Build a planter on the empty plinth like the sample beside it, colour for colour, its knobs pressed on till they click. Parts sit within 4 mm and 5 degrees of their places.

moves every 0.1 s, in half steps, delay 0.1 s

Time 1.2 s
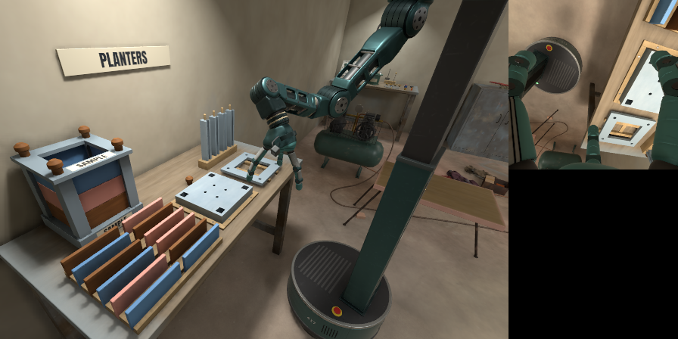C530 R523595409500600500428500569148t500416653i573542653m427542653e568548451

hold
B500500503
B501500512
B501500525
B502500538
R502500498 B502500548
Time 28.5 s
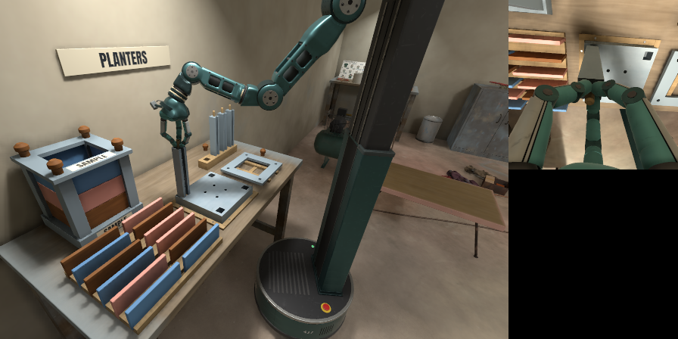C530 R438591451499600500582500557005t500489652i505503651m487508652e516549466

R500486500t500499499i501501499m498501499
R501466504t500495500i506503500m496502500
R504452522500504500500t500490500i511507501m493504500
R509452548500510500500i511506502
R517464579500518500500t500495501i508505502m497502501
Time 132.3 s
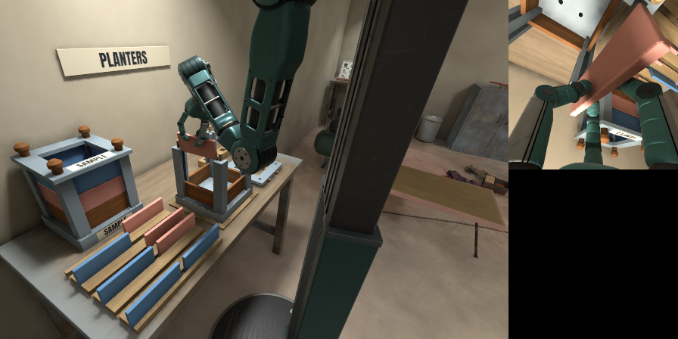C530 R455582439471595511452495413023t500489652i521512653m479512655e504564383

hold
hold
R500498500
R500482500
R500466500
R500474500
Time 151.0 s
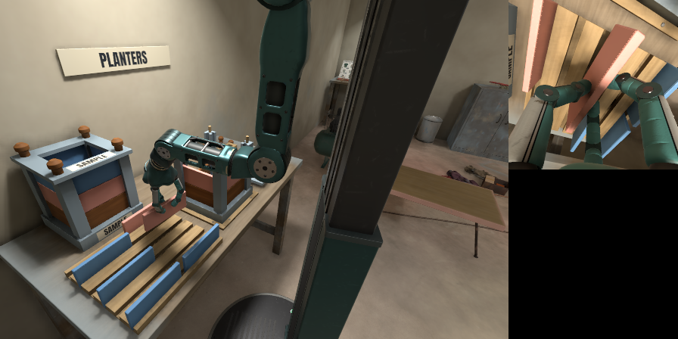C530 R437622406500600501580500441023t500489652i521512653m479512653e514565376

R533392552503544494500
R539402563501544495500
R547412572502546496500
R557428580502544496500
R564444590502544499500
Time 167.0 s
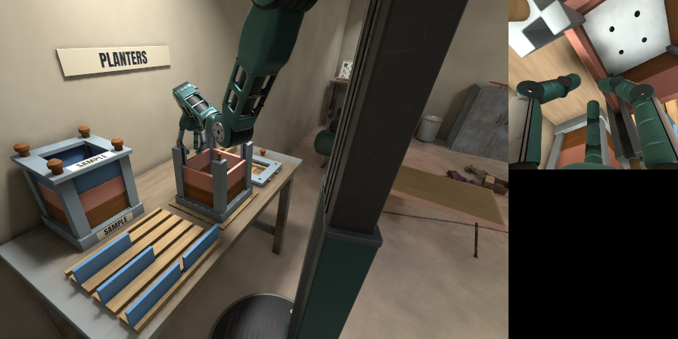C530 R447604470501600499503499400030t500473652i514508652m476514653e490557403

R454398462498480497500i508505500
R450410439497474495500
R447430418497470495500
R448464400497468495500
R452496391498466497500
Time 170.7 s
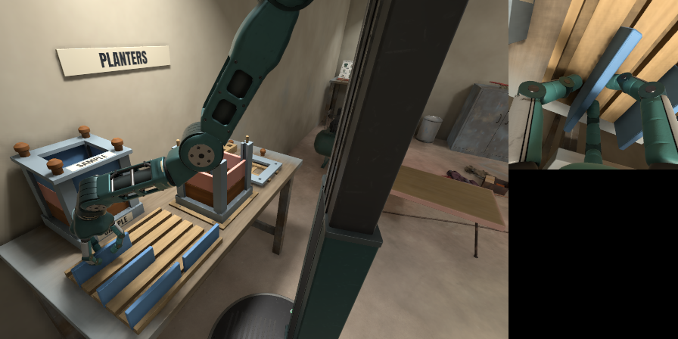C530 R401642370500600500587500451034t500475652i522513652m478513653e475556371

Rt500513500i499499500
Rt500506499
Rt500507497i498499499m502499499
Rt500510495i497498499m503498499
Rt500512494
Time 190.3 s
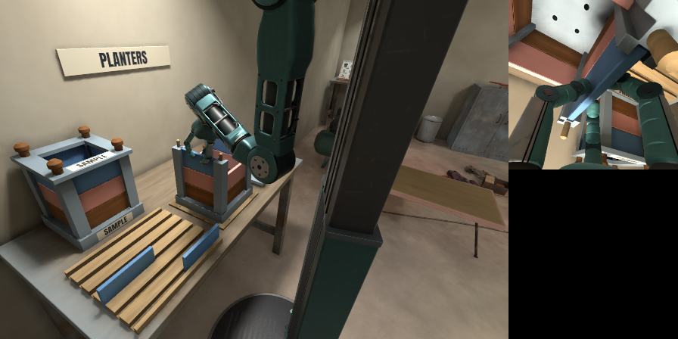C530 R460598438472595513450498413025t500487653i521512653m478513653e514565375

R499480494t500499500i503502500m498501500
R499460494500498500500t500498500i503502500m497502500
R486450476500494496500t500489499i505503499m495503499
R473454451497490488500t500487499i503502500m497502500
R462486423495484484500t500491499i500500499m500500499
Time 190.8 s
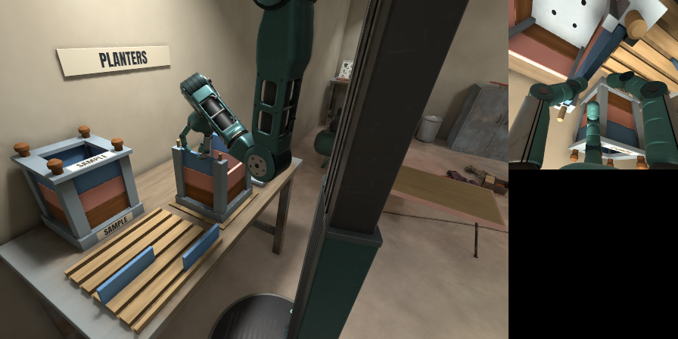C530 R458589433474596513453499412037t500480653i525515653m474515653e512565376

R453522405494480482500t500497500i498499500m503498500
R451544397494478482500t500501500i496498500m504498500
R452552398495478487500m504498500
R453556400496480489500
R454560402497480490500
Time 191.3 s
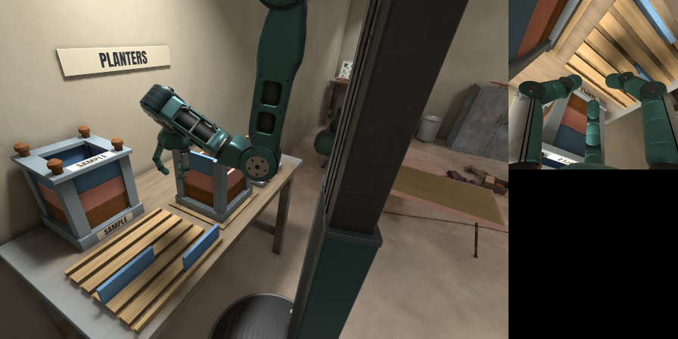C530 R445597407488599506470502405036t500475652i523513653m477513653e508565377

R454562402495480491500
R453562400496482493500
R451560401496482493500
R452562403496482493500
R453564405497482495500
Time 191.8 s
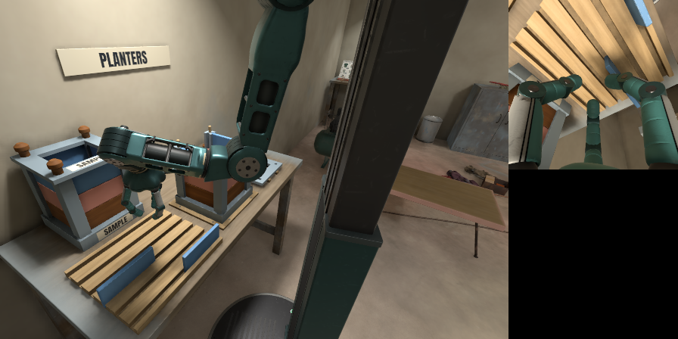C530 R433614379496600502488502401035t500475652i523513652m478513653e499564374

R456562410497484495500
R463558425495486496500
R470554441496490498500
R482548466497494499500
R494540485
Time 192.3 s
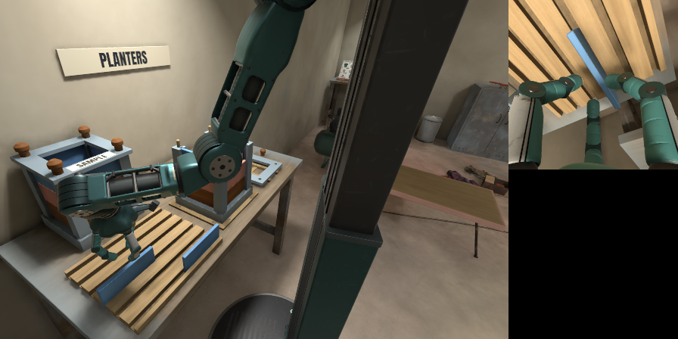C530 R423630359500600501500501400035t500475652i523513652m478513653e484559365

R500522496
R500506500
hold
hold
R499516503
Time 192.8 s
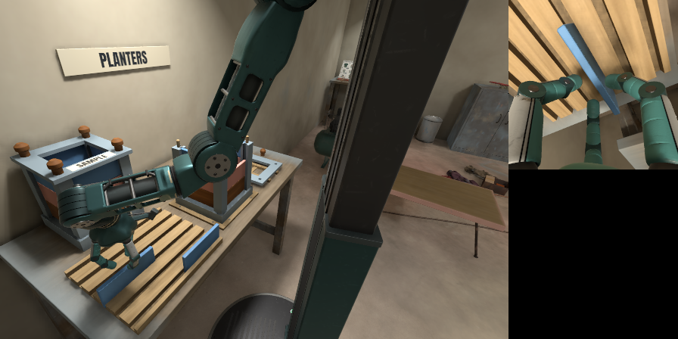C530 R423634358500600500501500400035t500475652i523513652m478513653e482558364

R499532503
R500534500
R503530498
R505520497
R505510497
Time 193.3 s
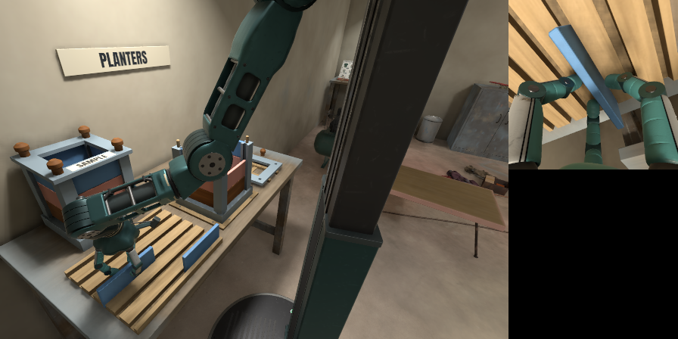C530 R423642358500600500501500400035t500475652i523513652m478513653e479557363

R505504497
hold
hold
hold
Rt500502500i491495501m502499500
Ri489493499
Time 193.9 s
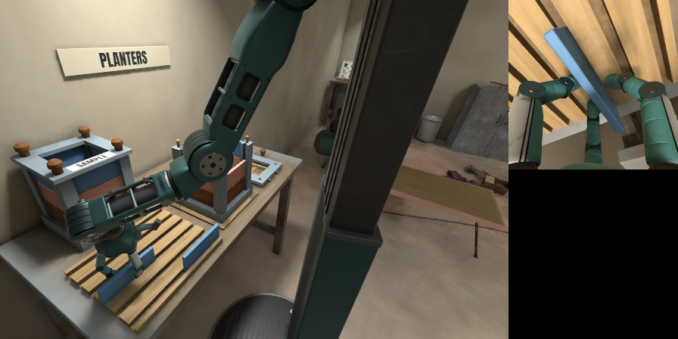C530 R424643357500600500501500400034t500475652i522513653m478513653e480557363

Ri488493498
Ri486492495
Ri486492494
Ri485491492
Ri485491491
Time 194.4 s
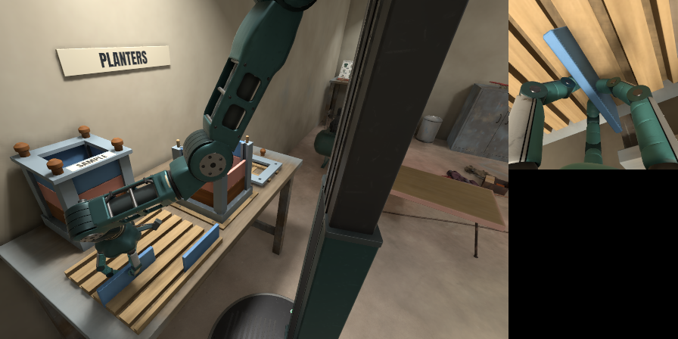C530 R424643357500600500501500400024t500476653i511506652m479512653e480557363

Rt500502500m502499499
Rt500503499
Rm503498498
Rt500504498m504498498
hold
R498496501
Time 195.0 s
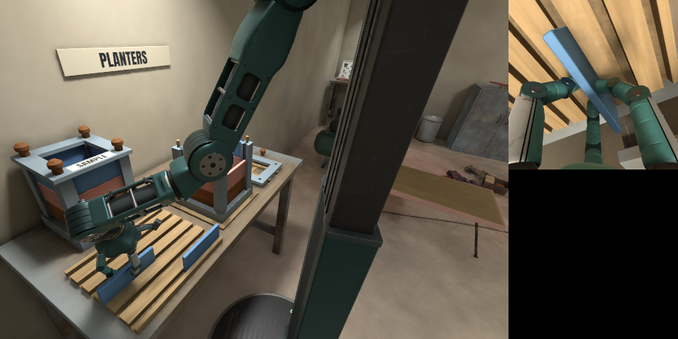C530 R424643357500600500501500400023t500476653i510506652m479512652e480557363

R498478501
R501458502
R506438515
R512422532503500501500
R520414553504498500500
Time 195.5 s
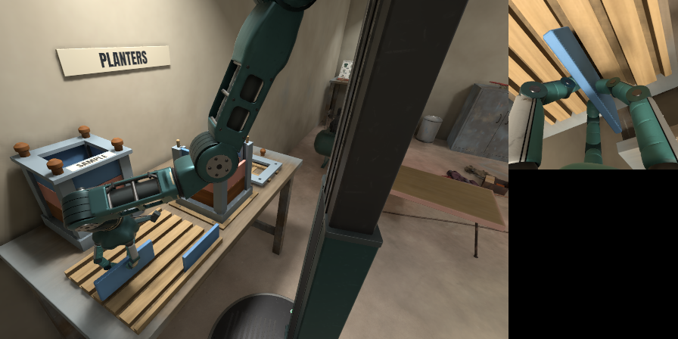C530 R424634359500600500501500400023t500476652i510506652m479512652e484559365

R525412571
R527412582503498498500
R528414588505496497500
R527418589
R528420590503496498500
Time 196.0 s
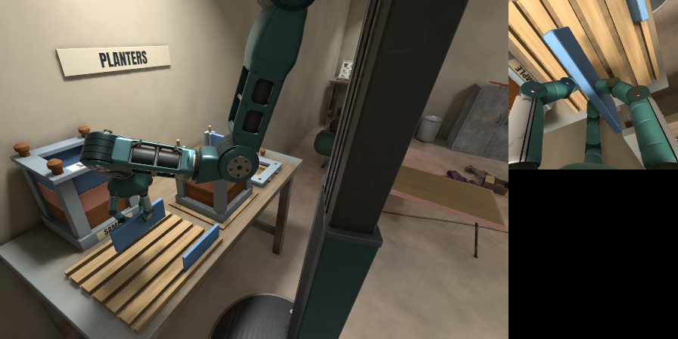C530 R430610378500600503503503400023t500476652i510506652m479512652e495563372

R526422591503496498500
R525424594502498496500
R524428595502498496500
R523432598502498496500
R526436603502500496500
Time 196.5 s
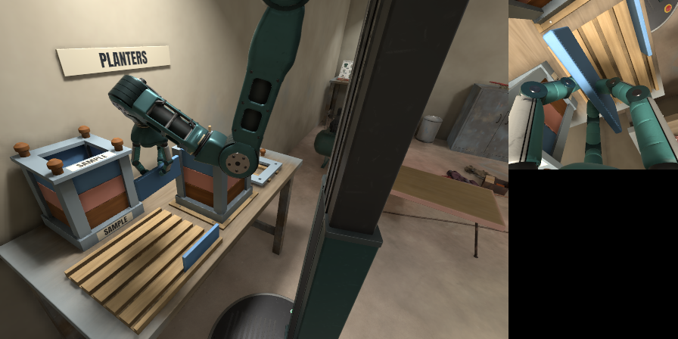C530 R438589403502600504506504400023t500476652i510506652m479512652e495563378

R530442606
R532458609501502497500
R535472614497504499500
R539486617497504502500
R539496617497504502500
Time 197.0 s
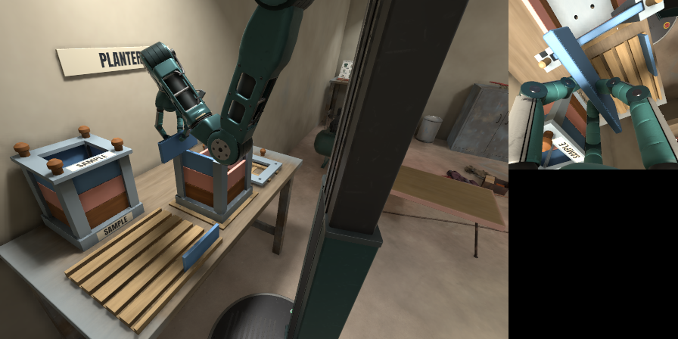C530 R446575433504600503504503400023t500476652i510506652m479512652e489561389

R535502614498504504500
R529508608499502505500
R512514591500502504500
R492516570
R475512545
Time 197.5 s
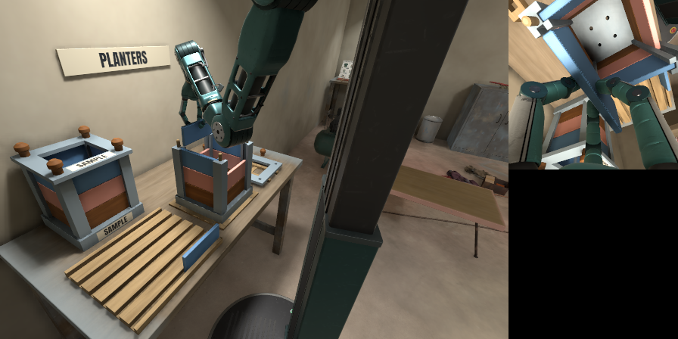C530 R455577462500600499501499400023t500476652i510506652m479512652e489557404

R468506524
R477500509
hold
R499500498
hold
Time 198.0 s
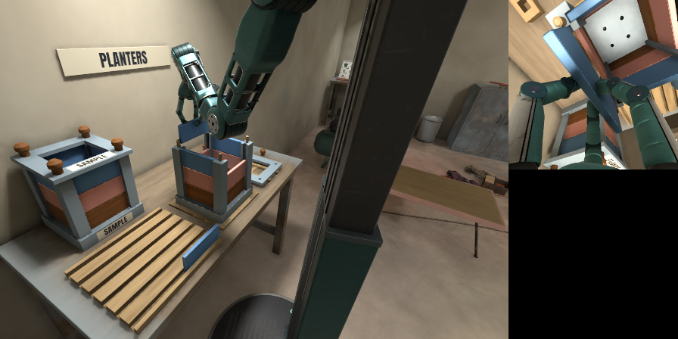C530 R449578469500600500501500400023t500476652i510506652m479512652e486554408

hold
R502500499
R502500499
R502504499
R502508499
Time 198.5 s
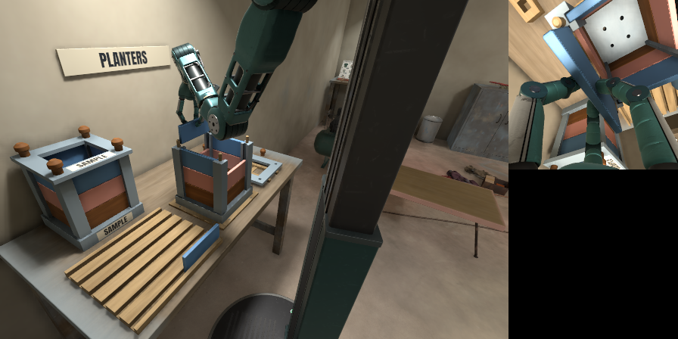C530 R450578469500600500501500400023t500476652i510506652m479512652e486554408

R502512499
R500510500
R498510501
R500508500
R500504500
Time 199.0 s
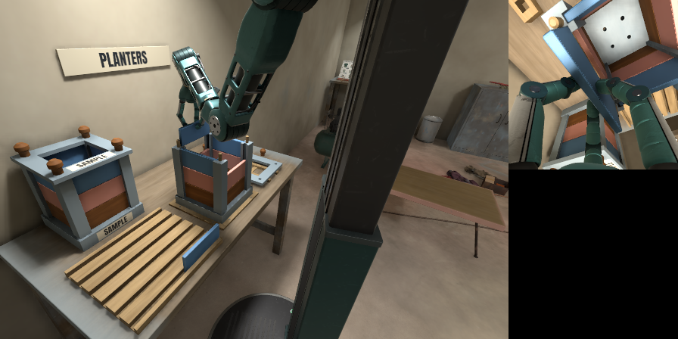C530 R450581469500600500501500400023t500476652i510506652m479512652e487555407

hold
hold
R500516500
R500534500
R502548499
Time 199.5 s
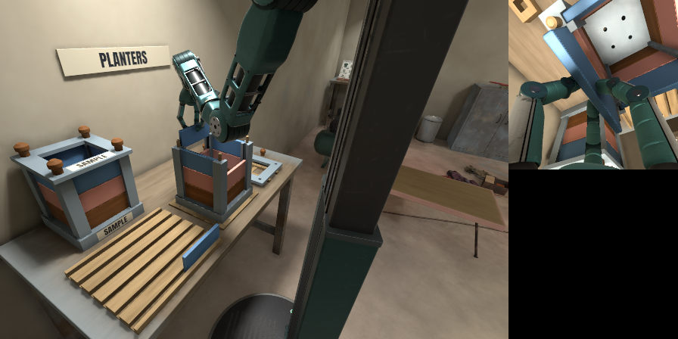C530 R450584469500600500501500400023t500476652i510506652m479512652e487555406

R500552500
R500546500
R501536497
R502524499
R500516500
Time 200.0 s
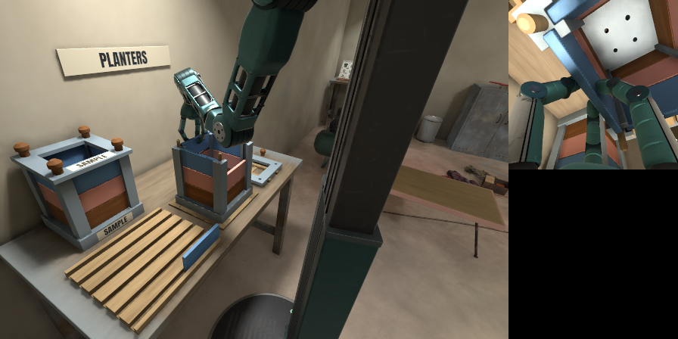C530 R450596469500600500501500400023t500476652i510506652m479512652e490557403

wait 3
R500500500t500500501i492496496m501500500
Rt500499500i499500500
R497500502i501500500m499500500
R493496504t500498500i501501500m498501500
R495480503t500498500i501501500m497501500
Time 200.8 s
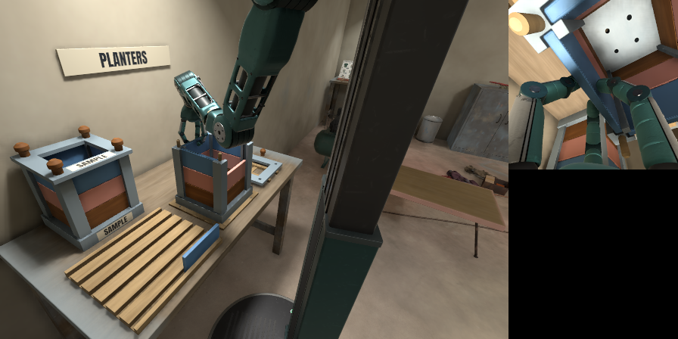C530 R449598469500600500501500400025t500475653i512507653m479512653e490558403

R499462498t500497500i501501499
R507448480t500498500
R514444457t500501500m501500500
R523458424501498502500i506503500m502499500
R525476397501496502500t500502500i508505501
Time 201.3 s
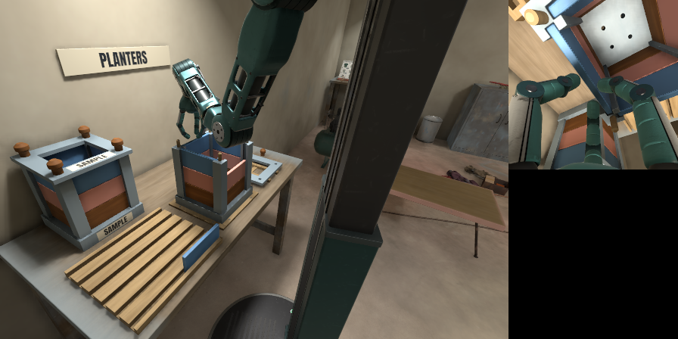C530 R450587465500600500501500400030t500473653i513508652m476514653e490558402

R520492384
R515504380500498500500i505503500
R512520382500498500500
R512534386
R515550396
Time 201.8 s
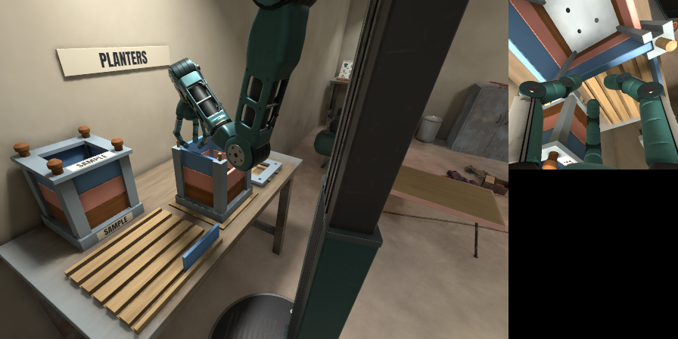C530 R455586435498600503504503400034t500475653i522512652m478513653e502564384

R519564403
R522572408497502499500
R524578414
R523582417497502499500
R521582418497502499500
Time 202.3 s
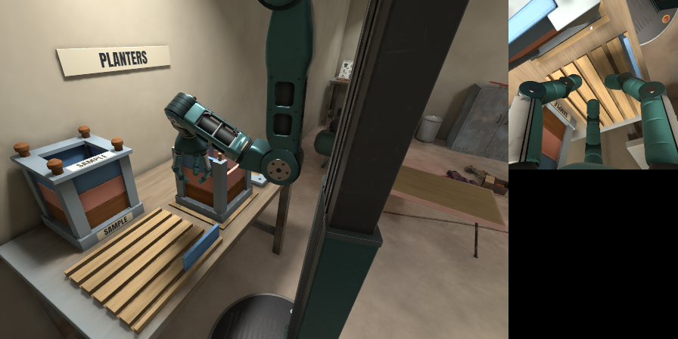C530 R461603408499600502503502400034t500475653i522513652m478513653e523564373

R522582422497502499500
R522582427
R517574439496502500500
R513564455
R506552475
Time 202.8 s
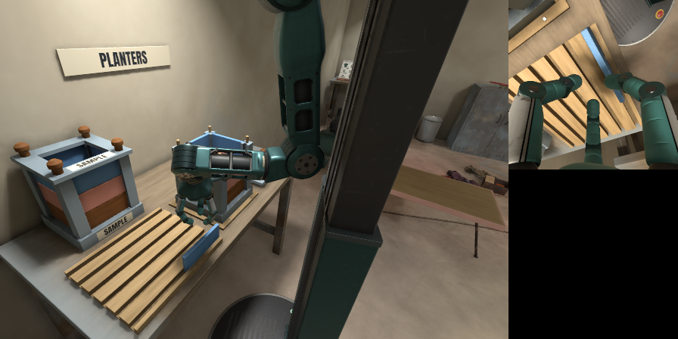C530 R466625388500600501501501400034t500475653i522513652m478513653e532563379

R501540490
R498522497
hold
hold
hold
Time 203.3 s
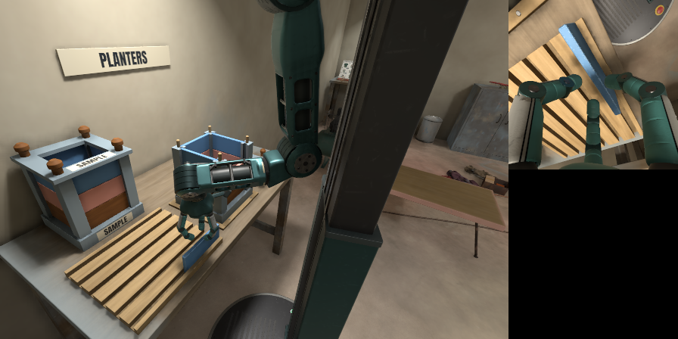C530 R467634384500600500501500400034t500475653i522513652m478513653e531563380

R502516499
R502532499
R502534499
R503530498
R505520497
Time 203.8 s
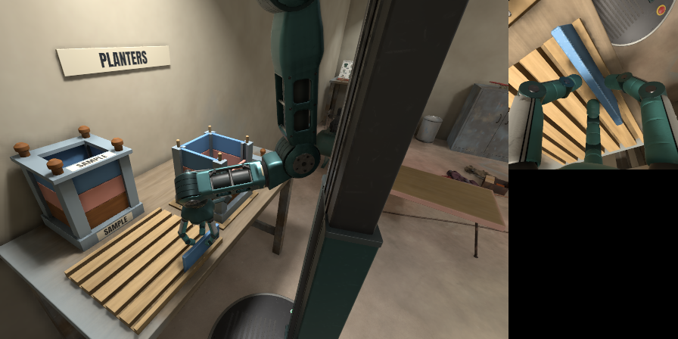C530 R468640384500600500501500400034t500475653i522513652m478513653e530563380

R507508496
R505502497
hold
hold
hold
Rt500502500i490494500m501499500
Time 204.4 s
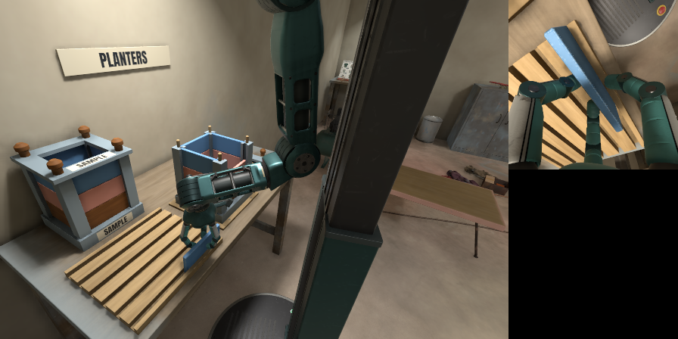C530 R469642383500600500501500400034t500475653i522513652m478513653e530563380

Ri489494499
Ri488493498
Ri487492496
Ri487492495
Ri486492494m501499500
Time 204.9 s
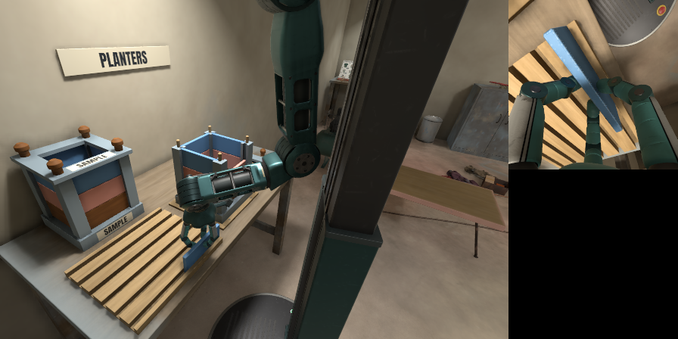C530 R469642383500600500501500400024t500476653i511506652m479512653e530563380

Rt500502499m502499499
Ri488493493m503498499
Rt500504498m504497498
Rm505497498
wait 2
R500480500
R499456503
